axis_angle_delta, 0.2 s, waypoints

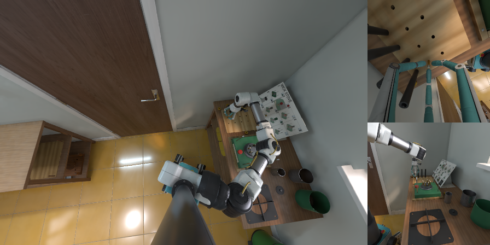R 638 -161 64, 0 0 -100, -84 54 0, 19, tips 0 -16 199, 14 8 200, -13 8 199. Base. Camera 35 15 1136, 34 15 -93, 39 -92 0

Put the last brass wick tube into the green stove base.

position: 0.0 0.0 -1.4; rotation: 0.00 0.04 1.00 0.9; gripper: 1.8; thumb: 0.0 0.0 0.0; index: 0.0 0.0 0.0; middle: 0.0 0.0 0.0
base: 0.0 0.0 0.0
